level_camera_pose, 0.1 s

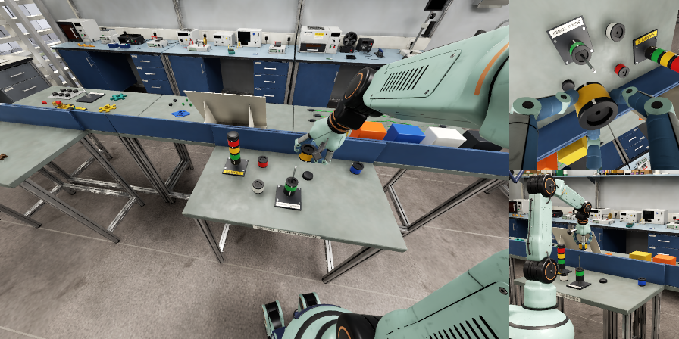R 179 379 426, -19 92 35, -45 -40 80, 45, tips 0 -30 146, 27 15 146, -27 15 146. Base. Camera 1501, 0 74 67, 100 0 0
R545595356481592535455460580045t500500500i500500500m500500500 B500500500

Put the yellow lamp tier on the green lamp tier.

R539595357478592533451461578031t500507498i488496497m512494496
